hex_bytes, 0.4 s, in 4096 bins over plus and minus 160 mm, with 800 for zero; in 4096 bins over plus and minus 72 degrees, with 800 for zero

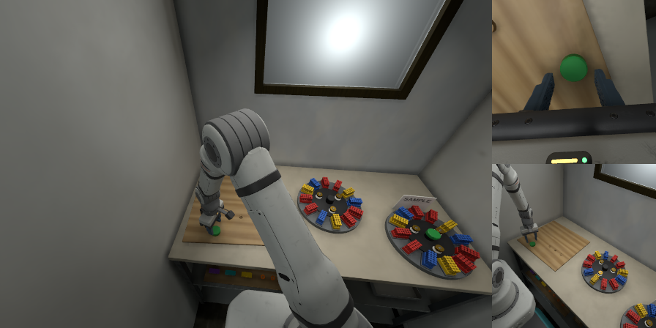R -133 743 425, 0 100 0, -39 0 -92, 54. Base. Camera 807, 0 67 74, 100 0 0

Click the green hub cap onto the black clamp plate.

7EC7FE931800800800817800800800
